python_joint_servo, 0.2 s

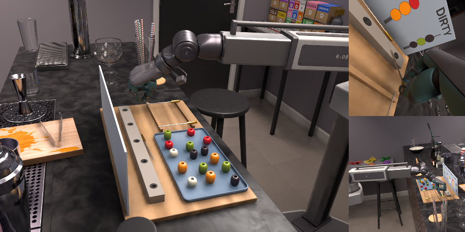R joints 29 91 164 -17 -49 -7, 700 -419 49, -9 -36 -93, 92 -38 6, 0, tips 15 38 122, 17 57 121, 6 34 81, -8 29 71, -17 31 62. Torso joints 699. Base. Camera 1121 390 471, -50 -73 -47, -84 55 4
arm.servo_j([0.514, 1.593, 0.164, -0.293, -0.848, -0.127])
arm.gripper.move(0.000)
arm.move_thumb(0.015, 0.038, 0.122)
arm.move_index(0.017, 0.057, 0.121)
arm.move_middle(0.006, 0.034, 0.081)
arm.move_ring(-0.008, 0.029, 0.071)
arm.move_little(-0.017, 0.031, 0.062)
torso.move(0.699)
base.move(0.000, 0.000, 0.000)

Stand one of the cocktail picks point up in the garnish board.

arm.servo_j([0.463, 1.609, 0.160, -0.253, -0.882, 0.027])
arm.move_thumb(0.016, 0.047, 0.119)
arm.move_index(0.017, 0.053, 0.120)
arm.move_middle(0.006, 0.033, 0.077)
arm.move_ring(-0.008, 0.030, 0.068)
arm.move_little(-0.016, 0.031, 0.062)
